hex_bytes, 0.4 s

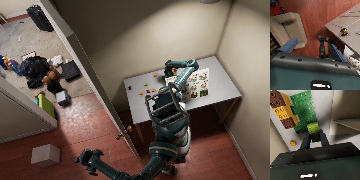R 139 1518 1147, -1 100 -1, 34 -1 -94, 30. L -395 1134 225, 0 100 0, 20 0 98, 110. Base. Camera 1625, -12 82 55, 99 14 0

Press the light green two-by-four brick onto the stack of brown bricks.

80D7FE844800800800FFF800800800800800800000800800800
